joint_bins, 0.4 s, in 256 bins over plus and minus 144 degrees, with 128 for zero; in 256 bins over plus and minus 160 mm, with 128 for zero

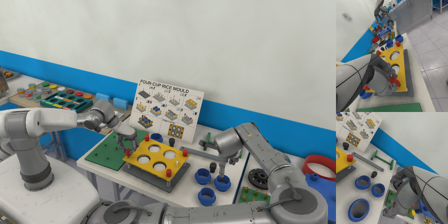R joints 92 89 -88 110 -102 55 -131, 593 -330 187, 0 0 -100, 100 -1 0, 77, tips 11 5 134, 26 97 136, 7 98 135, -11 43 71. L joints 49 56 -41 134 74 -72 14, 525 112 123, 0 -1 -100, -42 91 0, 13, tips 16 -35 134, 27 -65 135, 7 -65 135, -11 -47 60. Torso joints 664. Base. Camera -171 -496 893, 74 42 -52, 51 -86 3

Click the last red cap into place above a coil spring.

128 128 128 128 128 128 128 189 128 128 128 128 128 128 128 128 128 128 128 128 126 127 127 128 126 129 127 0 131 115 117 127 135 123 127 135 122 128 128 128 128 128 128 128
